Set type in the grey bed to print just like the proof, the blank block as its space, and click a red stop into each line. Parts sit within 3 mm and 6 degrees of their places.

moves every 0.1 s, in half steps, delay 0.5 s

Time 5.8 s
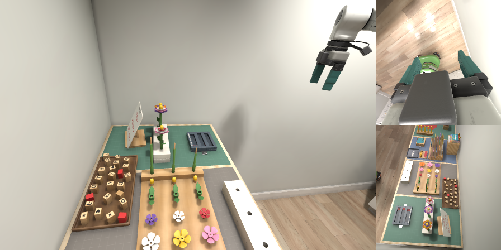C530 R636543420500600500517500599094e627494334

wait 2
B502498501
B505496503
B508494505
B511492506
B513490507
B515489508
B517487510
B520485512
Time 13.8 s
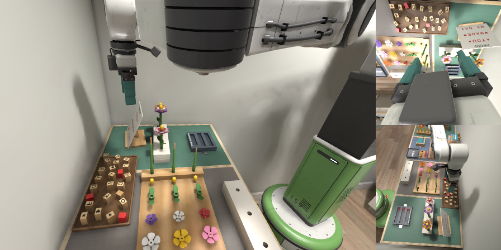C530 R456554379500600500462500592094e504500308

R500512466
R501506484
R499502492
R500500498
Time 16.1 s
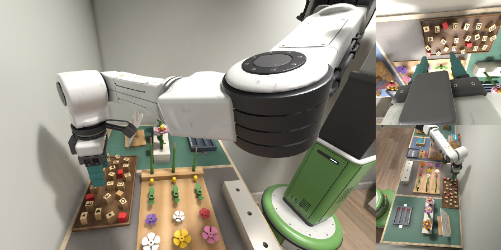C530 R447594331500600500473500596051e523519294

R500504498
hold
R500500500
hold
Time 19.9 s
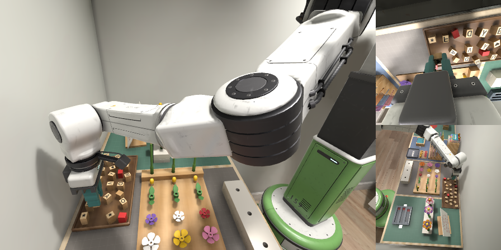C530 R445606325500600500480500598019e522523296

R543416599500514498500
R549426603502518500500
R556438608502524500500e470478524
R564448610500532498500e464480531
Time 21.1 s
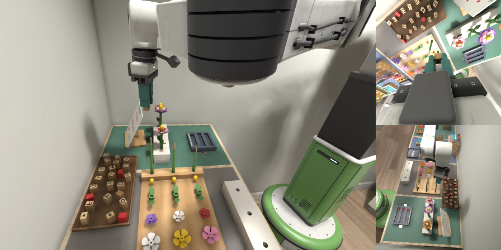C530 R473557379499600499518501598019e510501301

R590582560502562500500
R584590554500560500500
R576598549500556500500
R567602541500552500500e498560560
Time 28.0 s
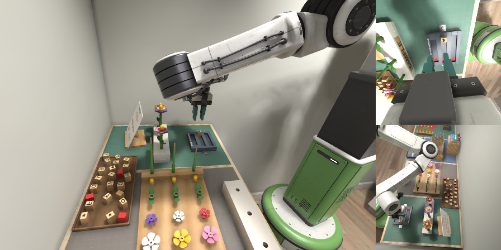C530 R518595432500600502596500527026e495526349

R429460403502460502500
R427472401500460502500e552478414
R425480399500460502500e555488424
R425490397500458502500
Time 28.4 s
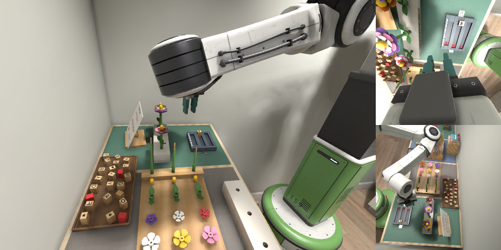C530 R505579414499600503587500549026e497517327

R425498397502458504500
R425510397500460504500
R425518397500460504500
R427528399500460504500e536514473
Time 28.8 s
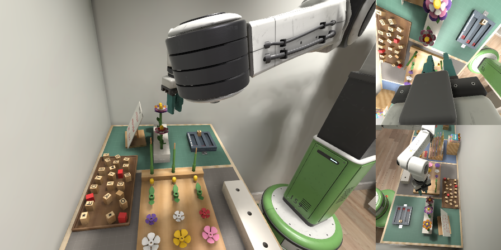C530 R490571393496600504569500572026e507510306

R429536401500460504500e533528482
R431548405500462502500
R433554406500462504500
R436564410500464504500
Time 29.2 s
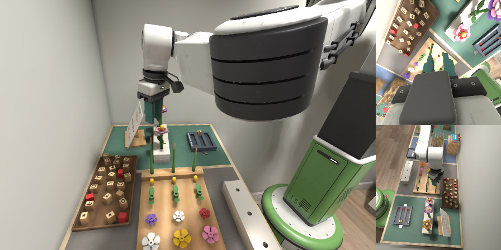C530 R476570374494600504547499588026e519508293

R438570414500466504500
R440580422498468502500
R447586429498472502500
R460590449498478504500e490550531
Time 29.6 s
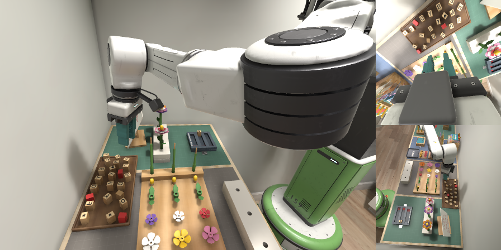C530 R458578350491600502517500599026e526512289

R474588466500486504500e494550530
R485574483500492502500e494540526
R491556493
R496536498498498502500
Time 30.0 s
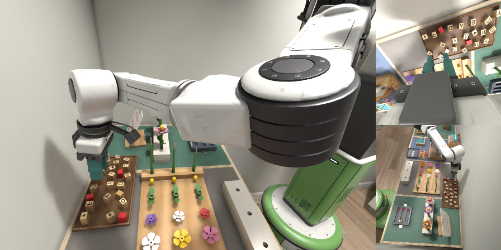C530 R447591333489599500494499600026e526519291

R498518498
hold
R500502502500500500500
R500500502
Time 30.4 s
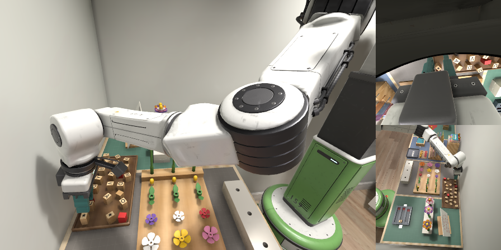C530 R439611322488599498479499598026e524528297

hold
hold
hold
R500508502
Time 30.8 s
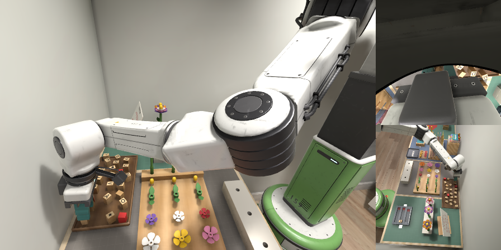C530 R438616321488599497478500597026e524530299

R500516502
R502522500
R502522498
R502518500
R500510502500502500488
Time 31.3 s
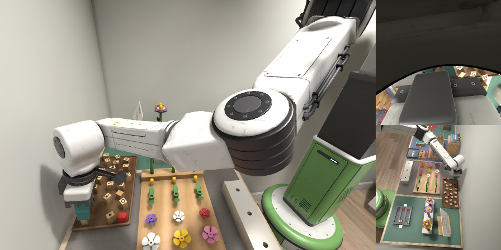C530 R438616321488599497478500597026e523530299

hold
hold
R500500500
hold
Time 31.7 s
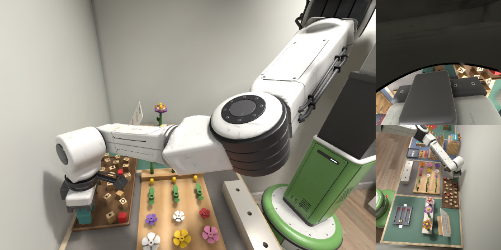C530 R438621321488599497478500597026e523532301

hold
hold
R500500500500500500494
hold
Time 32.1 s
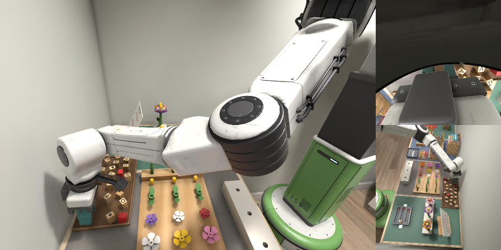C530 R438622321488599498479500598022e523533301

hold
R500488500
R502474500
R502458500
R500448502500498500500
R502436506
R507426512500496498500e507472479
R516412523500490498500
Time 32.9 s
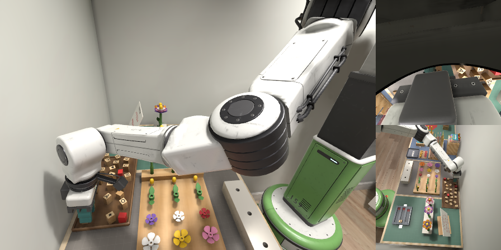C530 R438620321488599497478500598019e523532301

R525404538500486500500
R536402556500480500500
R547406573502472498500
R556416586502468498500e498486496
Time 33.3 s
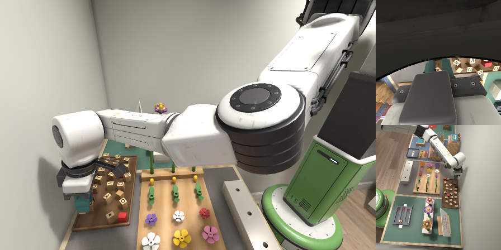C530 R439610322488599497478500597019e524527297

R562424592500466500500e488494507
R565436598500462500500e481500515
R567444604500460498500e470498524
R570454607502460498500e456480531
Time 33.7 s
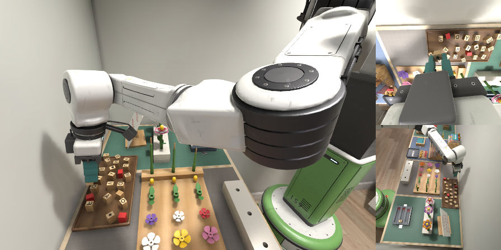C530 R445588332488599496465500594019e526520292

R570464609500460498500e444454534
R572476611500458498500e439454544
R574488613502458500500e436454557
R576500613502458500500e439478568
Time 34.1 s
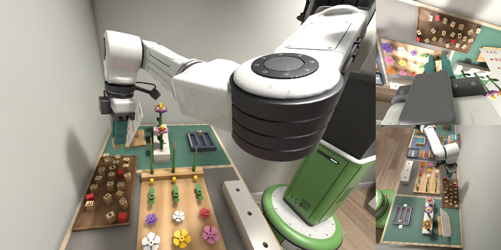C530 R458573351489599493442500582019e524518292

R574510613500458498500e437488580
R574522611500458498500e440498592
R572532609500458500500
R569544605502460500500
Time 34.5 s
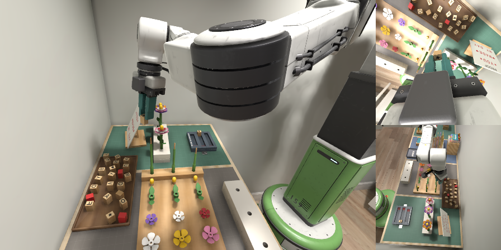C530 R473566374492599490421500561019e513511300

R567554604502462500500
R565564598502462500500
R563572594500464500500
R558580586500468500500
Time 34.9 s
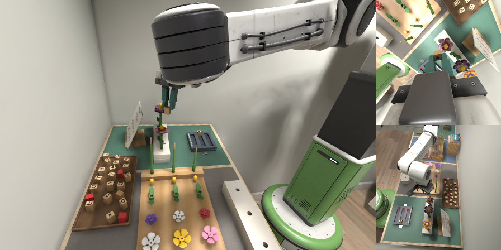C530 R488569398496599488406500534019e500507316

R552588581502470502500e520574581
R540588561502476502500
R527582540502484500500
R516566523502490500500
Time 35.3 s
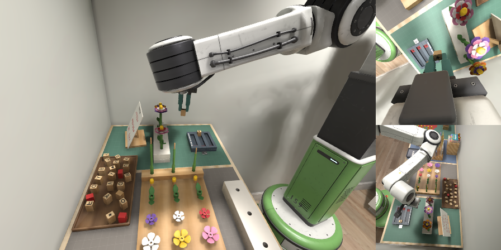C530 R502581419500599487400500507019e494518338

R509554513
R503542508
R502536504
R500528500500498500500
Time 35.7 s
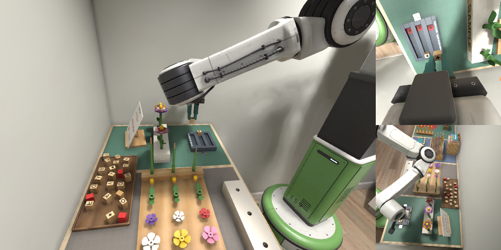C530 R512600434502599487401500487019e497533356

R500524500
R500516500
R500510500
hold
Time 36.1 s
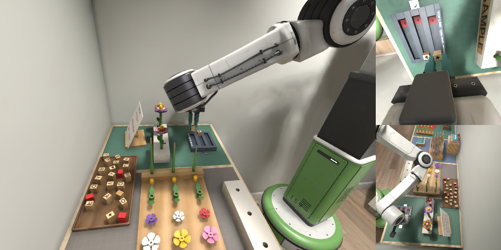C530 R514610437502599488401500484019e500539360

hold
hold
hold
hold
